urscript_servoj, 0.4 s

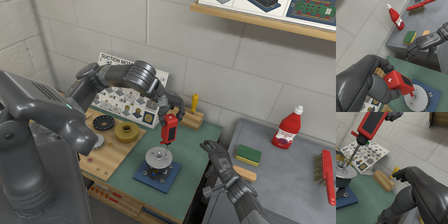R joints 90 9 -122 70 -136 -28 -127, 515 162 152, 5 65 -76, 17 74 64, 96, tips 15 -12 123, 21 106 124, 4 106 125, -13 107 122, -28 104 102. L joints 83 61 -51 132 71 -103 64, 391 246 325, 1 1 -100, -100 -7 -1, 36, tips 15 -18 124, 23 -69 125, 8 -69 125, -10 -43 55, -22 -42 50. Torso joints 316. Base. Camera 94 -280 868, 36 67 -64, 90 -42 7
servoj([1.5786, 0.1599, -2.1209, 1.2152, -2.3713, -0.4872, -2.2250]) # right
rq_move(0) # right
set_thumb([0.015, -0.012, 0.123]) # right
set_index([0.021, 0.106, 0.124]) # right
set_middle([0.004, 0.106, 0.125]) # right
set_ring([-0.013, 0.107, 0.122]) # right
set_little([-0.028, 0.104, 0.102]) # right
servoj([1.4453, 1.0730, -0.8917, 2.3005, 1.2450, -1.8019, 1.1198]) # left
rq_move(161) # left
set_thumb([0.015, -0.018, 0.124]) # left
set_index([0.023, -0.069, 0.125]) # left
set_middle([0.008, -0.069, 0.125]) # left
set_ring([-0.010, -0.043, 0.055]) # left
set_little([-0.022, -0.042, 0.050]) # left
set_torso([0.316])
set_base([0.000, 0.000, 0.0000])

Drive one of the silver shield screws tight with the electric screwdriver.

servoj([1.5752, 0.1600, -2.1207, 1.2132, -2.3716, -0.4885, -2.2271]) # right
servoj([1.4335, 1.0772, -0.8991, 2.3047, 1.2371, -1.7885, 1.1243]) # left
rq_move(199) # left
set_thumb([0.020, -0.061, 0.108]) # left
set_index([0.021, -0.048, 0.118]) # left
set_middle([0.006, -0.048, 0.116]) # left
set_torso([0.317])
set_base([0.000, 0.000, -0.0005])
